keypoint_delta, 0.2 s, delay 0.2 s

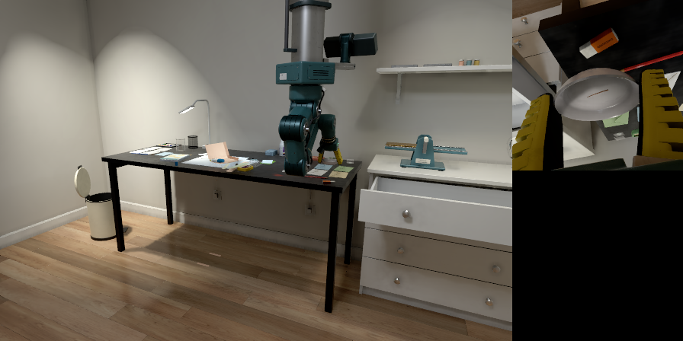R 368 347 1562, 19 88 43, -91 0 41, 76. Base. Camera 1219, 0 24 97, 100 0 0

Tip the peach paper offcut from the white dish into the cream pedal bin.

R500500500491499505509500497 B433593499
